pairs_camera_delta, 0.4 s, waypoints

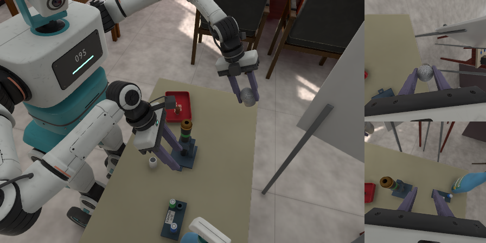R -18 103 711, 43 62 65, -11 76 -65, 53. L 235 -84 866, 41 73 54, 84 -7 -53, 47. Base. Camera 803, 5 -64 -76

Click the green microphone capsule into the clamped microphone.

R: position x=-8 y=+118 z=+21 rotation rx=-0.7 ry=+5.9 rz=+5.5 | L: grip=-10 | base forward=+0 left=+0 turn_left=+0.0
